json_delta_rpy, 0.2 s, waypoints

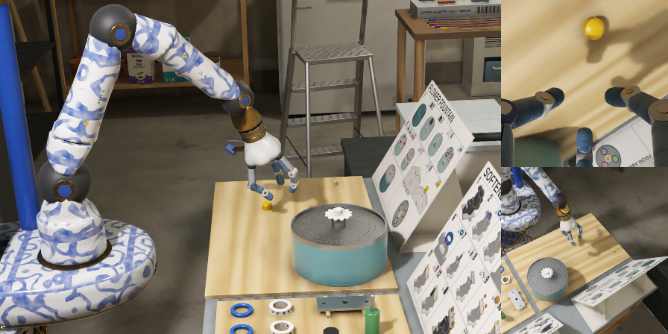R 525 157 92, 36 11 -93, 85 36 38, 48, tips 0 -32 147, 28 16 146, -28 16 147. Base. Camera 375 -1635 879, 4 93 -38, 100 -6 -5

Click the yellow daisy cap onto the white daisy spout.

{"arm": {"position": {"x": -13.6, "y": 33.4, "z": -17.0}, "rotation": {"roll": -3.9, "pitch": 13.8, "yaw": -1.5}, "grip": 0.33, "thumb": {"thumb_x": 0.0, "thumb_y": -0.3, "thumb_z": 0.4}, "index": {"index_x": 0.0, "index_y": -0.2, "index_z": 0.4}, "middle": {"middle_x": 0.3, "middle_y": -0.1, "middle_z": 0.4}}}
